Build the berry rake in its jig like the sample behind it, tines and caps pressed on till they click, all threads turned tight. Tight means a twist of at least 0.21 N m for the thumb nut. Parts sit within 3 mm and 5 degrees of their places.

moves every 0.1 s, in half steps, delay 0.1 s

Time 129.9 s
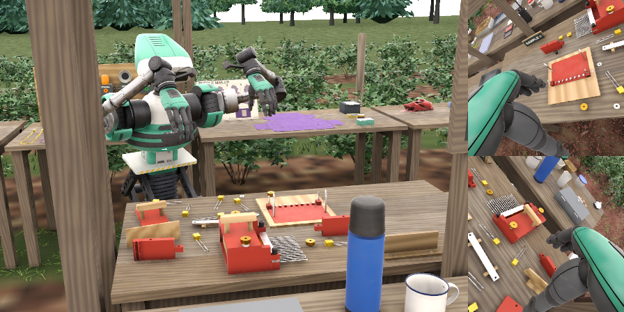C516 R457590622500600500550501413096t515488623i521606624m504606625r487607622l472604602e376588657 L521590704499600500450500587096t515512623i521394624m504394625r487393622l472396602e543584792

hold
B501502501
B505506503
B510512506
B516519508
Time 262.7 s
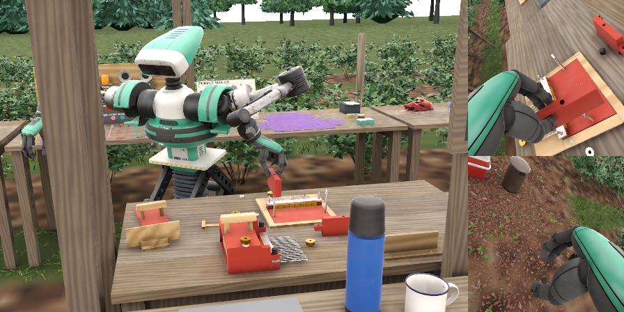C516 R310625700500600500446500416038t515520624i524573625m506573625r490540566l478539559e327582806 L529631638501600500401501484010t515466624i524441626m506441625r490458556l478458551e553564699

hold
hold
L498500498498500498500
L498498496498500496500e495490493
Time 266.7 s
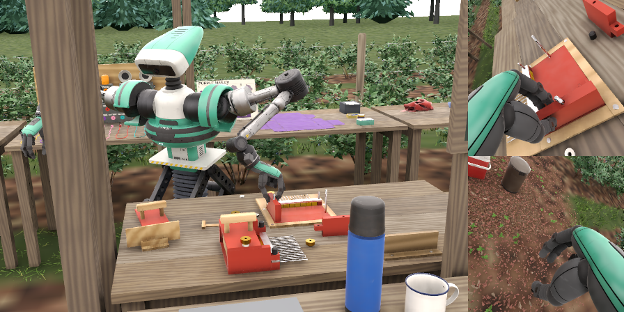C516 R310625700500600500446500416038t515520624i524573625m506573625r490540566l478539559e327581806 L528653637504600496401504483010t515466624i524441626m506441625r490457556l478458551e551566689

hold
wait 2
L500500500t504482494i498511496m499508496
L500498500t501494499i499504499m500503499
Lt500501500i500499500m500499500
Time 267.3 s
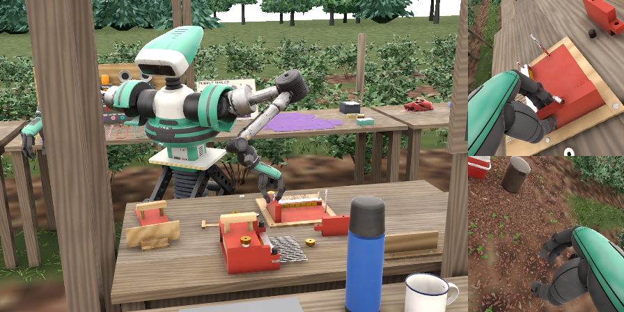C516 R310625700500600500446500416038t515520624i524573625m506573625r490540566l478539559e327581806 L528654637504600497401503483011t515467624i524441626m506441625r490457556l478458551e551566689

Lt500501500
L500496500t500501500i500498500m500498500
L500488500t500502500i500498500m500498500
L500464502t500505500i500493500m500494500r500501501l500501501
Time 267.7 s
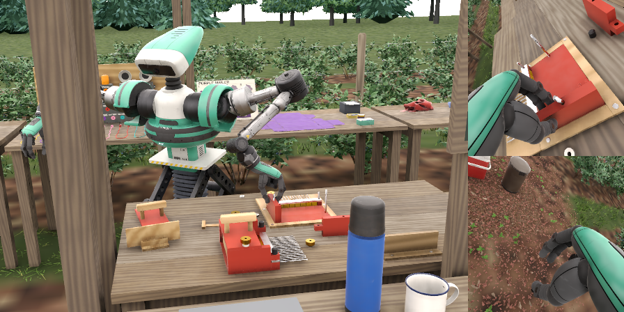C516 R310625700500600500446500416038t515520624i524573625m506573625r490540566l478539559e327581806 L528652637504600497401503483017t514470624i524439626m506438625r490457556l478458551e551566690

L496440499500502500500t501508500i500490499m500491500r500501502l501503503
L482418486500520498500t501506500m500493500r500502506l501502505
L466410472502542498500i500496500r500501504l501501503
L451424460504560499500t500501500l500499504
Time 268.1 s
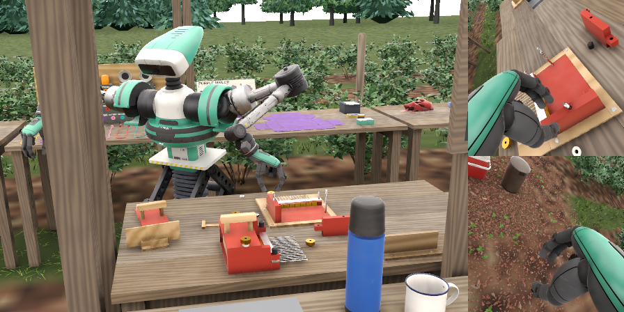C516 R310625700500600500446500416038t515520624i524573625m506573625r490540566l478539559e327581806 L525638634504600496400504497031t515476624i524430625m506430625r490459561l478460555e551561694

L444444455506570499500r500502503l500501504
L440464453504576499500r500502503l501501504
L438472456504578499500r500501503
L436478458504578499500r500500502
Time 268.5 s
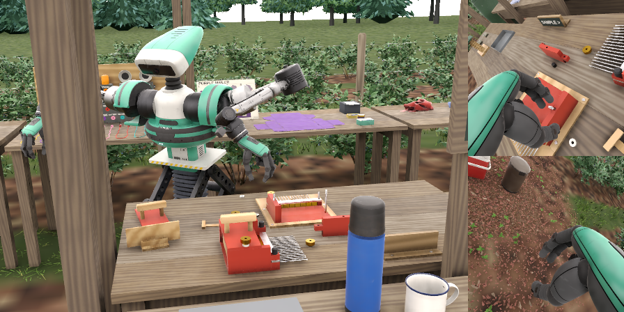C516 R310625700500600500446500416038t515520624i524573625m506573625r490540566l478539559e327581806 L513629625503600498411504545032t515477624i524430626m506430625r490461564l479461559e551561694

L436482460504576499500
L437484464502576502500r500499501
L437486468502578502500r500499501
L438486474502578502500
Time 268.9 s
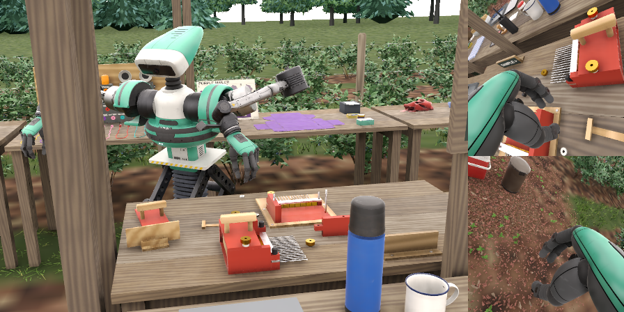C516 R310625700500600500446500416038t515520624i524573625m506573625r490540566l478539559e327581806 L501625618503600499446502584032t515477624i524430626m506430625r490460565l479461559e552563694

L436486476502578502500
L437488480502576504500
L435490482502576504500
L437496484502576502500
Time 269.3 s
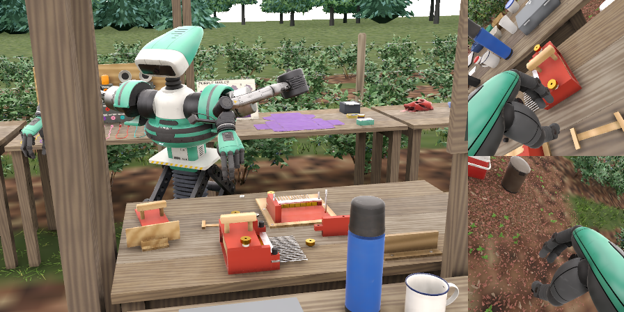C516 R310625700500600500446500416038t515520624i524573625m506573625r490540566l478539559e327581806 L488623614501600499496501600032t515477624i524430626m506430625r490460566l479461559e553566694

L440504486502574502500
L452522490502556504500
L469536494502536504500
L486530498500518502500
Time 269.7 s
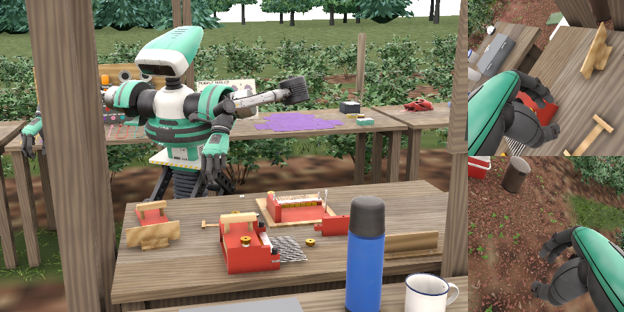C516 R310625700500600500446500416038t515520624i524573625m506573625r490540566l478539559e327581806 L478626612500600500535500594032t515477624i524430626m506430625r490460566l479461559e553571689

L496512499
hold
hold
hold
